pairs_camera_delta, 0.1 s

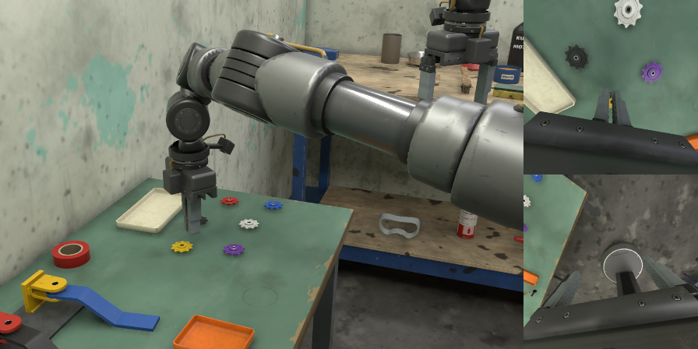R 317 -115 948, -1 92 39, 90 -16 41, 110. L -126 92 1035, -1 92 39, 54 33 -78, 7. Camera 523, 1 -92 -39

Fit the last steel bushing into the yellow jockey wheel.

R: position x=-1 y=+0 z=-1 | L: position x=-13 y=+4 z=-17 rotation rx=+0.0 ry=+0.1 rz=-0.1 grip=-1
